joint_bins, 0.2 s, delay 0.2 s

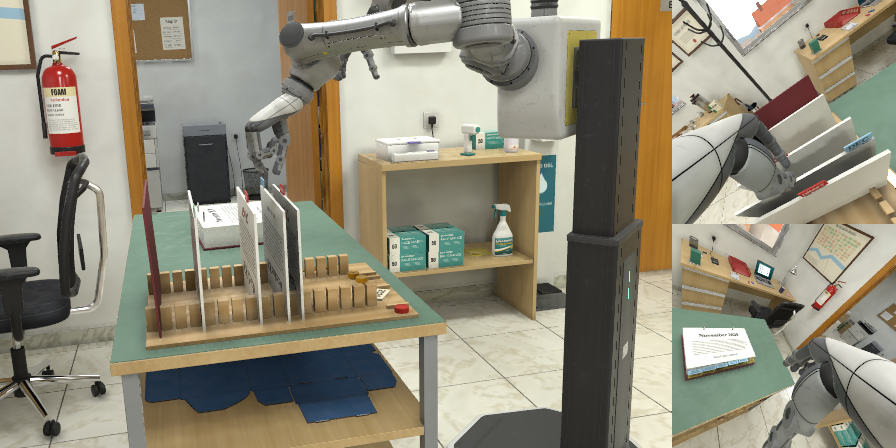R joints 101 32 -61 96 -111 99 -99, 557 76 1283, 0 0 -100, 100 0 0, 104, tips 9 -10 133, 25 112 135, 7 113 135, -11 113 131. L joints 107 135 -117 106 -110 59 -130, 349 697 1123, -2 -3 -100, -60 -80 4, 0, tips 17 -38 134, 17 -63 135, 7 -47 81, -11 -43 72. Torso joints 830. Base. Camera -584 1764 1333, 57 -79 -23, -81 -58 -3

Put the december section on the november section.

128 128 128 128 128 128 128 255 128 128 128 128 128 128 128 128 128 128 128 128 127 128 128 127 129 126 125 0 128 128 128 128 128 128 128 128 128 128 128 128 128 128 128 128
